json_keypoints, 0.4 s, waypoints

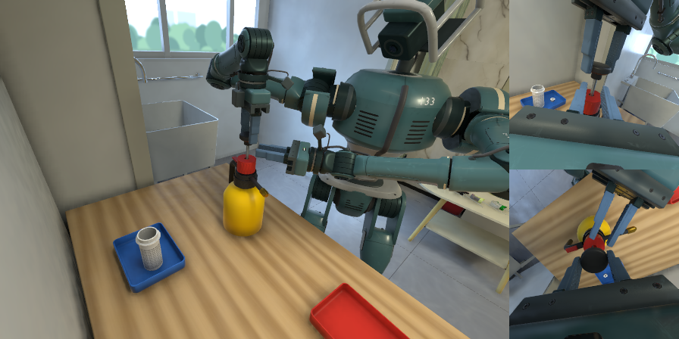R 303 -349 304, 0 0 -100, 74 67 0, 46. L 301 -311 267, 9 -100 0, -100 -9 0, 26. Base. Camera 851 -161 534, -83 -25 -50, -33 94 7
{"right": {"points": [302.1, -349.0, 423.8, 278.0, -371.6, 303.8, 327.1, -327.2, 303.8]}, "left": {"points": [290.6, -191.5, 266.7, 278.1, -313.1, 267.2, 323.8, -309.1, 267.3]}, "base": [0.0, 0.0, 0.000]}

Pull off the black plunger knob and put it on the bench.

{"right": {"points": [302.4, -349.8, 424.7, 281.9, -368.8, 304.7, 323.6, -331.1, 304.8]}, "left": {"points": [294.1, -244.2, 266.6, 281.7, -365.7, 266.8, 327.3, -361.8, 266.9]}, "base": [-0.1, 0.0, 0.000]}
